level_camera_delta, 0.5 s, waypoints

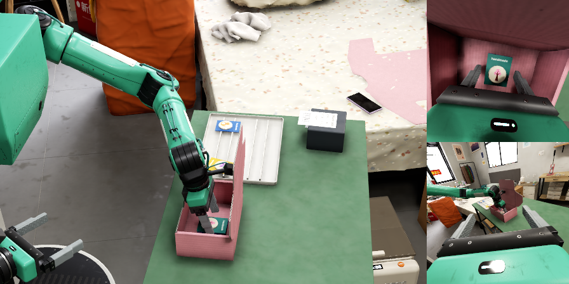R -337 994 1043, 68 7 73, 73 -1 -69, 110. L -30 1252 1356, 27 96 -4, -15 1 -99, 76. Base. Camera 1290, -1 59 80, 100 2 0

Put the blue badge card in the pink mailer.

R500500500500500500500 L498414552500500497500 B500500500
